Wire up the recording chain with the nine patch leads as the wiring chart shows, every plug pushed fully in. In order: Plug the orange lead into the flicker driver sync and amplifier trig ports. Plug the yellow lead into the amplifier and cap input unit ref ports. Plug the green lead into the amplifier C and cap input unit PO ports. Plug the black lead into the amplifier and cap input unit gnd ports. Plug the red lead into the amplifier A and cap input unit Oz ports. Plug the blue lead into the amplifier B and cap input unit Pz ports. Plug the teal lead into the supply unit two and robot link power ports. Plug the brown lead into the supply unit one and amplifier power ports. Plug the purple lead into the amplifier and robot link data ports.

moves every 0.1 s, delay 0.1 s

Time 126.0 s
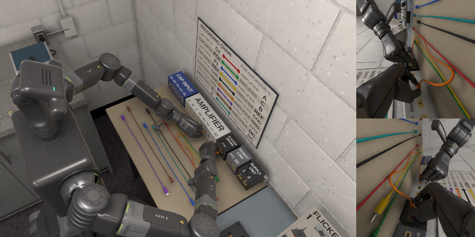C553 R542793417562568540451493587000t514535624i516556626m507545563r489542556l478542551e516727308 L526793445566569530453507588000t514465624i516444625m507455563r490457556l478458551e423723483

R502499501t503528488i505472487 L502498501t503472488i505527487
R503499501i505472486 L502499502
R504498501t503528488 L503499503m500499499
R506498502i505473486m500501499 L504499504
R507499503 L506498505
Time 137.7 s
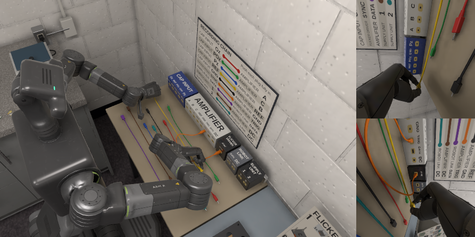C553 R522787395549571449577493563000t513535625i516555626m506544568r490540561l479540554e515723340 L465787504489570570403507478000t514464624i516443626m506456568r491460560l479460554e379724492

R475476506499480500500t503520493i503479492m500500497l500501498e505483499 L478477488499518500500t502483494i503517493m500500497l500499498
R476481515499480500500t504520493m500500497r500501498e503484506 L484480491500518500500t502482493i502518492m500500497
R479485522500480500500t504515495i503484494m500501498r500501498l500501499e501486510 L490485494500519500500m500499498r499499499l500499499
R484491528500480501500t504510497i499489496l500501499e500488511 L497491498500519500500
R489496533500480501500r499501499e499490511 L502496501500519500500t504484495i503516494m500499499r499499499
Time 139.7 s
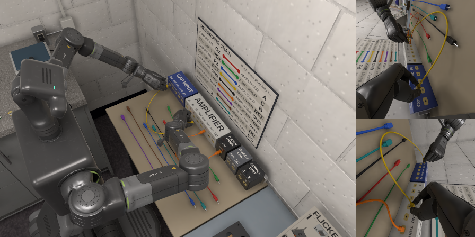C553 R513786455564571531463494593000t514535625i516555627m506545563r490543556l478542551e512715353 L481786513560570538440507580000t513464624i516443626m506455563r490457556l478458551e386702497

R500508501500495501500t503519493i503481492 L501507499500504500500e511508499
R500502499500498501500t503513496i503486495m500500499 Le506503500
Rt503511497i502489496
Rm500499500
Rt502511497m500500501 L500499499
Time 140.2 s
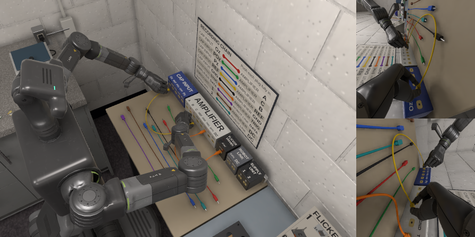C553 R514793458559571539450493587000t514535625i516555626m506545563r490543556l478542551e512718352 L483793513564570531450507586000t513464625i516443626m507455564r490457557l478458551e391706496

R500499499
R501500501 L501499499
R502500503500499499500 L503499500499499500500
R503500504 L504499501
R505499503 L505499502499499500500
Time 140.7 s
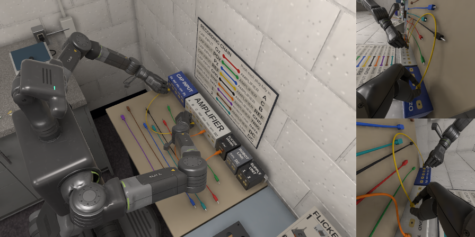C553 R515793458559571540450493586001t514535625i516555626m506545563r490543556l478542551e511719353 L483793513564571531450508586000t513464625i516443626m507455564r490457557l478458551e391707496

R506499502 L505499502
R506498501 L505498502
R503498501 L504498501
R502499500 Lt501489496i502510497
Rt501513496i502487496 Lt500487495i502512496m500500499r500500499
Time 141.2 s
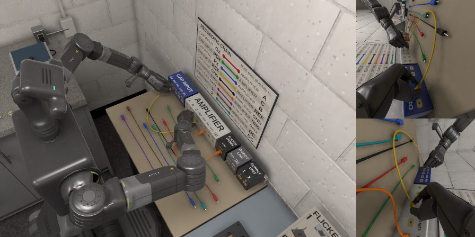C553 R517793460559570540450493586001t514535625i516555626m506545563r490543556l478542551e511718354 L485793515563571531449508585000t514465625i516443626m507455564r490457557l478458551e394707496

Rt501515495i502485495 Lt500485495i502514495
Rt502517495i503483494 Lt501484495i502516494r500499499
Rt502522492i504477491 Lt502479492i504522491
R502499500t504530487i506469485 L502498500t504472488i506528487
R503499500t504531486i505469484 L503498501t504471487i506528486
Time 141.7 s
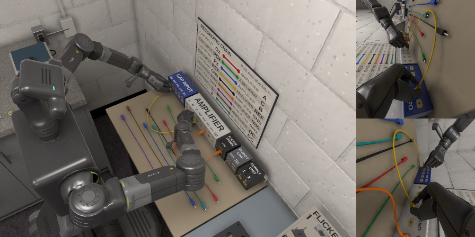C553 R517793460559570540450493586000t514535625i517555627m506545563r490543556l478542551e510718355 L485793515563571531449509586000t514464624i516444626m507455563r490457556l478458551e394708496

R504499500m500500499 L504498502
R506499500 L505499503
R507500501 L506499503
R509500501 L506498504
R508500501 L506498504
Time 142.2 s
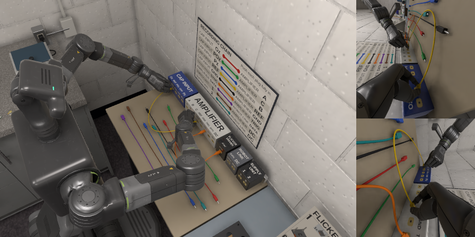C553 R518793460559571540449493586000t514536625i517555626m507545563r490543556l478542551e510718355 L486794515563571531449509586000t513463624i516444626m507455563r490457556l478458551e395708496

L506499504
L506499504
R507500501
hold
hold
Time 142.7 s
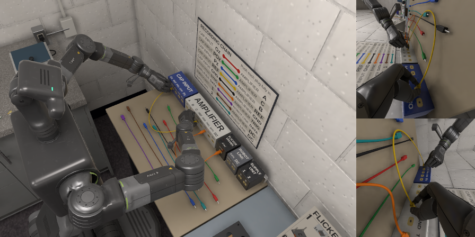C553 R518793461558571540449493586000t514536625i517555626m507545563r490543556l478542551e510719355 L487794515563571530449509586000t514463624i516444626m507455563r490457556l478458551e396708496

R508500501t505534483i507465480 L507498504t504468485i506532483
Rt506537481i508462477 Lt505465482i508535480
R509500502t506538480i508461476 L508498504t505464481i507535479
R511500502 L509498505
L509498506
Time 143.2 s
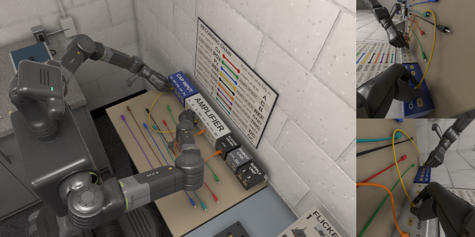C553 R519793461558571540449493586000t514536625i516555626m507545563r490543556l478542551e510719355 L487793516563571530449509586000t514463624i517444626m507455563r490457556l478458551e397708495

R512500501 L509498506
R512500501 L508499505
R513500501
L507498505
hold
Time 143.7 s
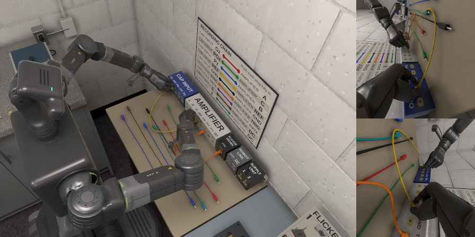C553 R519793461558571540449493586000t514536625i517555626m507545563r490543556l478542551e510718356 L488793516563571530449509586000t514463624i517444626m507455563r490457556l478458551e398709495

hold
hold
R507499499t503527488i505471485 L504499504t503474489i504527487
R504499498t501508498i501491497 L502499502t501492497i501508497
R502498498t500499500i500501500 L501499501t500501500i500499500
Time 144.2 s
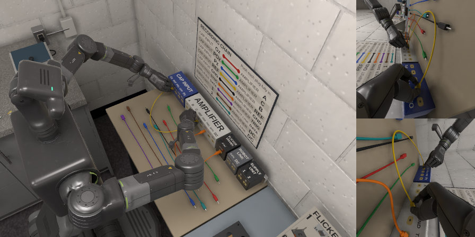C553 R520793461558571540449493586000t514537624i517556627m507545563r490543556l478542551e510718356 L488793516563571530449509586000t514462624i517444626m507455563r490457556l478458551e398709495

R500498498t500498500 L500499500t500502500i500499500
Rt500498500i500500499 Lt500502500i500499500
R500497498501501500500t500497500i500500499 L499497498t500502500i500499499
R500492496501504500500t500495500i499505499m500500502r500499502l500499501 L499491497500497499500t500506500i499495499m500500502r500501502l500501501
R500487493500508500500t501494500i499508499m500499505r500498504l500499504e503487501 L499485495500493499500t501506500i498494499m500500504r500503503
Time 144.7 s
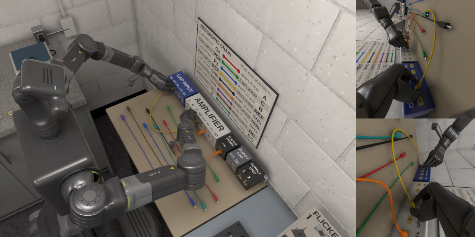C553 R520793461559570540450493586003t514534625i516560627m507545563r490543556l478542551e510718355 L488794517563571531449508586002t514465624i517440626m507455563r490457556l478458551e397708496

R502484487500514500500t501497500i499506498m500497506r500497505l500499503e504484500 L499484492500488500500t501504500m500501504r500504504l501502505
R504486482500518500500t501500500i499501499m500500505r500499506l501499505 L500486490500485500500i499499500m500501507r500501506l500501504
R506490477500521500500t501500500m500501504l500500503 L501489488500484500500m500500504r500500505
R507493474500521500500m500501504r500500504l500500503 L501493486500484500500m500499504l500500502
R508496471500520500500t500499500m500500502 L501496484500485501500m500500502r500500502
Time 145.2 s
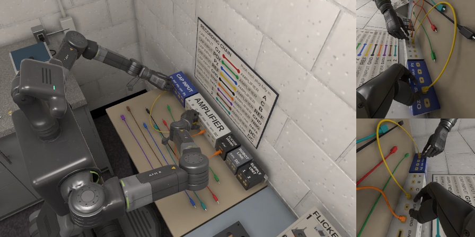C553 R523787453567570522476493597010t515530624i515565625m507544570r490541564l478540557e513713353 L488787513555571544431509572010t514471624i515435625m507456570r490460563l478460556e388705497

R509498471500519500500m499500502r500500502l501500501 L500498484500486501500m500501503r500500502l501500502
R506499479500513500500m499500502r500500501l501500501e502501495 L499498490501490500500m499500502r500500502
R502499490m500500502 L498498496m499500502l500500502
Rl500499501
Rm500500501 Lm500500501
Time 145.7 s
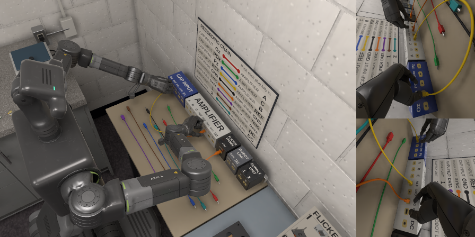C553 R526786442570571507498492600010t515529625i515565625m506544573r490540566l479540559e514715349 L487787509546571554419508559010t514471624i515435625m506457574r490460566l479461559e379715495

hold
hold
hold
L500498498
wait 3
Le502496501
hold
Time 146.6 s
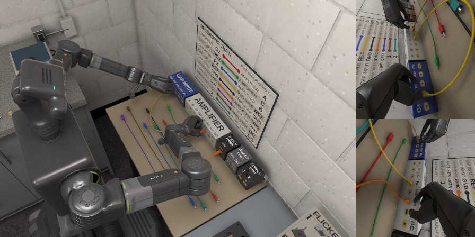C553 R526786443571571507497493600010t515529625i515565625m506544574r490540566l478539559e514714349 L488786509546571554420508559010t514471624i515435625m506457574r490460566l478461559e379715495

Le505493502
hold
Le503495501
Le503495501
L500498499
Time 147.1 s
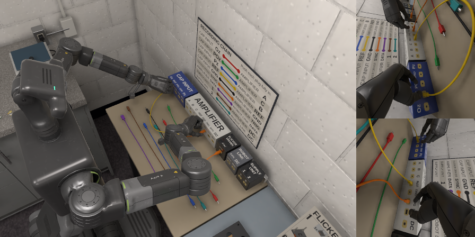C553 R526786443571571507497493600010t515529625i515565625m506544574r490540566l478539559e514714349 L488787509546571553420508559010t514471624i515435625m506457574r490460566l478461559e380713496

L500498499500499500500e503495501
Le504494501
Le504493501
hold
Le504496501
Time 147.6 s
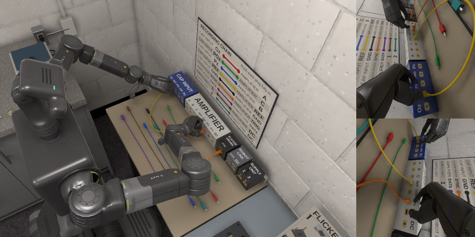C553 R526786443570571507497493600010t515529625i515565625m506544574r490540566l478539559e514714349 L488786509546571554419508558010t514471624i515435625m506457574r490460566l478461559e382710496

hold
hold
hold
hold
R504499485500508500500 L500498492500494499500
R509499471500516500500 L501498486500488499500
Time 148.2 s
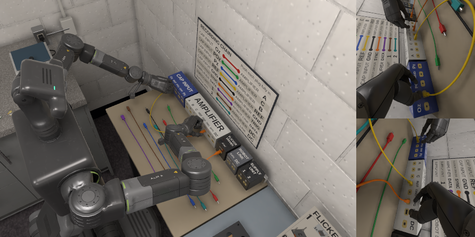C553 R526786443571571507497493600010t515529625i515565625m506544574r490540566l478539559e514714349 L488786509546571554419508558010t514471624i515435625m506457574r490460566l478461559e383708496

R512499462500521500500e503504489 L501498482500484500500
R513499461500521500500e503502490 L500498482501483501500e521489500
R512499461500521500500 L500499483501483501500e523494499
R512499461499521500500 L500499484501484501500
R512499462499521500500 L501499483500483500500
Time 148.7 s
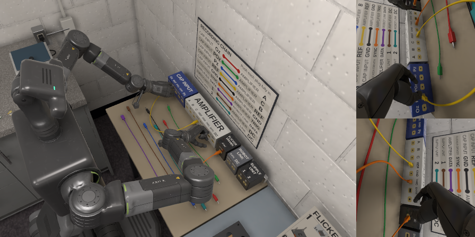C553 R531786425569571485529492595010t515529625i515565625m506544574r490540566l478539559e516716343 L488786502531571564407508536010t514471624i515435625m506457574r490460566l478461559e391704497

R513499463500521499500 L501499483500483500500
R512499464500521499500e501504492 L501499483500483500500
R512500465499521500500e501503493 L501499484501484501500
R511502468499521500500e500505495 L502501485501484501500
R511506470500521500500e498508497 L502505486501484500500
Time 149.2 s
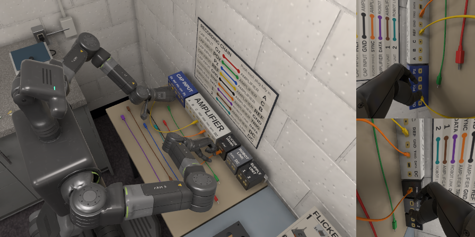C553 R537786406559571461561493579010t515529625i515565625m506544574r490540566l478539559e517719338 L488786495511571570401508508010t514471624i515435625m506457574r490460566l478461559e402706495

R510510473500521500500 L502509488500483500500
R509513476500520500500 L501513490500484500500
R506517483499519500500 L501516492501485500500e526516487
R504516489500517499500 L501516494501487500500
R501512495500512500500 L501512496500490500500
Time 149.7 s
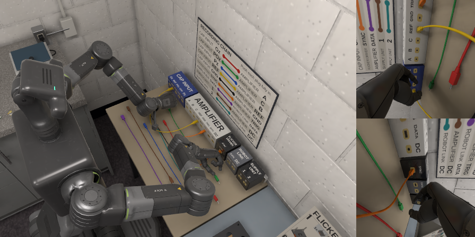C553 R541791394543571444583493556010t515529625i515565625m506544574r490540566l478539559e515724337 L488791490493571570402507483010t514471624i515435625m506457574r490460566l478461559e415714489

R501506497500507500500 L500506498500494500500
R500502499 L499502499
hold
hold
hold
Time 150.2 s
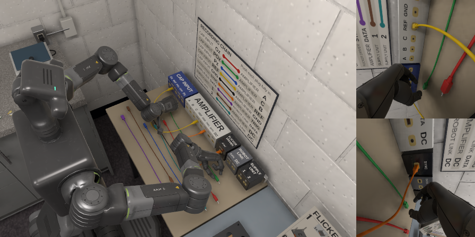C553 R542796392534571438590493542010t515529625i515565625m506544574r490540566l478539559e513728340 L488796489485571569405507471010t514471624i515435625m506457574r490460566l478461559e419717487

hold
hold
L500498500
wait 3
R499507499 L500507499500499500500
R498514499500499499500 L500515499500498501500
R498516499 L500516499500498501500
R499510500t500503500i500499501 L500510499t500499500i500503500
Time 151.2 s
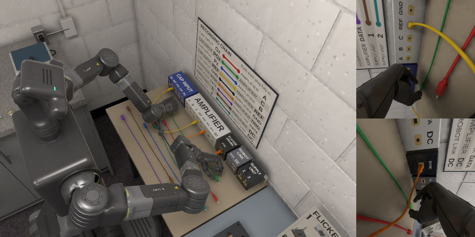C553 R542800392535570438590493543010t515529625i515565625m506544574r490540566l478539559e512730341 L488800489483571569405506470010t514471624i515435625m506457574r490460566l478461559e420719486

R499506500t500506500i500497501 L499505499t500496500i500505500
Ri501495500 L499503499
Rt502506500i501493500 Li500505500
R501501499t503507500i501493500 Lt502497501i501505500
R501501499i501494500 Li501506500
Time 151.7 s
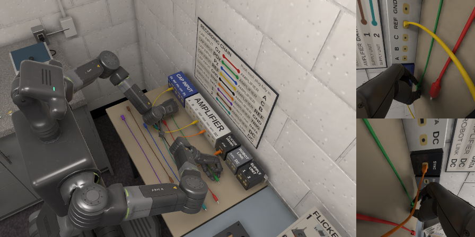C553 R541802392536570438590493543003t512534625i516560626m506544574r490540566l478539559e511732342 L488802489483570569405507469004t513468624i516440626m506457574r490460566l478461559e421721484

Rt503503499i501494499 Lt502495500i501506500
Rt503508497i501492497m500500499r500500499 Lt502493499i501507499
R499499497t503515495i502486494m500500497r500500497l501501498 L498499499500501500500t503496499i501505498
R494487495500496500500t504520493i504481492e507489491 L492487496500503500500t503491497i502510496m500500499r500500499l501500499
R487472491500492500500t503518494m500500497r500500497l501501497e513480482 L485473492500507500500t503485495i503517494m500500497r500500497l501500497
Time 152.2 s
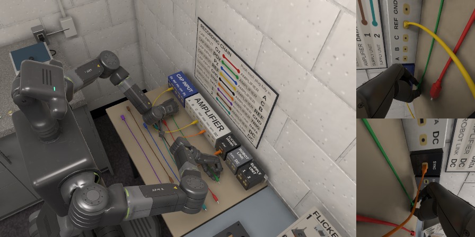C553 R542802392536570438590492543000t513536624i516557626m506544573r490540565l479539559e511732341 L488802489483570569405507470001t513466625i516443627m506457574r490460566l478461559e421721485

R477463486500486500500t503513496i501487495m500500497r500500497e517475472 L476463487500511500500t502486496i502514495
R469465482500482500500t504510497i498489496m500500497l500500498e515478469 L468464483500515500500t501488497i501512496m500500497r500500497l501500497
R466467483500480500500t505512496i498487495m500500497r500500497l500500498e512480471 L465468482500516500500t502486496i502513495m500500497r500500497l500500498
R465470488500480500500t505514495i502485494m500500497l500500498e509481478 L467471484500517500500t502484495i503515494m500500497r500500497l500500498
R465474498499480501500t503516494i503483493m500500497r500501497l500501498e506484490 L470474488500517501500t502483494i503517493m500500497r500500497l500500498e452485512
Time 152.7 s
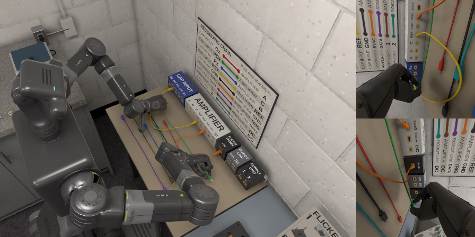C553 R531787386550571450576492564000t514536624i516557626m506544568r490540561l479540555e518721329 L477787482497571571401507489000t514465625i516445626m506456570r490460562l479460555e407711493

R464477509499480501500t502518494i503482493m500500497r500501497l500501498e503487502 L473477493500517501500t502481493i503518492m500500497r500500497l500499498e446489509
R466480520499480500500m500500497l500501498e501490512 L478481498500517500500m500500497l500499498e445492505
R468484528500480500500t502515495i502485494m500501498r500501498l500501498e500492519 L483485501500517500500m500500497r500499498l500499498e447491500
R474491537500480500500t502513496i502486495m500501498e498493523 L490491505500517500500m500500497e454492499
R479496543500480500500t502508497i502491497r500501499e497494525 L497495510500517500500
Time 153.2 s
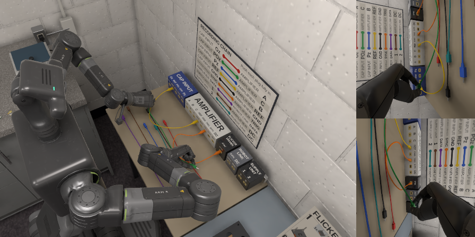C553 R514776393564570469549493587000t514536624i516557626m506544564r490541557l478542551e519715330 L465777479518570569402507519000t513465624i516445626m506456566r491460558l479459552e381705497

R485499549500480500500r499502500e496494526 L504498515500517500500m500499498r499499499l500499499
R490500551500480501500t502510497i502489496e496493523 L509499517500516500500
R495499545501483501500t502513496i502488495e496493519 L511499516499514500500
R498499536501487500500t502514496i502486495e497494514 L510499514499511500500t504482494r500498499
R499499530501489500500t502516495i502485495e497495512 L510498512500509500500t504485495i503516494
